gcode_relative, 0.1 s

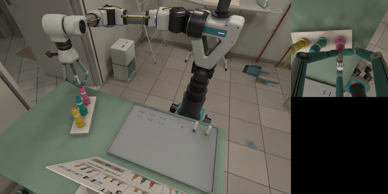R 557 -498 167, 0 0 -100, -100 -2 0, 9, tips 0 -9 199, 11 6 199, -9 6 199. Base. Camera 912 95 704, -60 -35 -72, -51 86 1

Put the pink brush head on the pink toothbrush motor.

G91 G1 X0.0 Y0.0 Z0.0 A0.0 B0.0 C0.0 S0.0
M100 (thumb) 0.0 -3.7 1.4
M100 (index) 3.7 2.9 2.2
M100 (middle) -3.8 2.6 2.4
